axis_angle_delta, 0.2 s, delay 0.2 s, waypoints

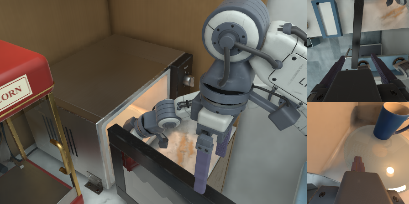R 906 77 916, 71 19 -68, 26 -97 0, 0. L 544 215 1174, 0 0 -100, 0 -100 0, 80. Camera 461 518 1532, 44 -67 -59, -84 -54 -1

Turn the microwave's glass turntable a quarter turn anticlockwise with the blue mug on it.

right position: -2.2 -4.2 -0.5; rotation: -0.06 0.06 -1.00 4.2; gripper: 0.1
left position: 0.0 0.0 0.0
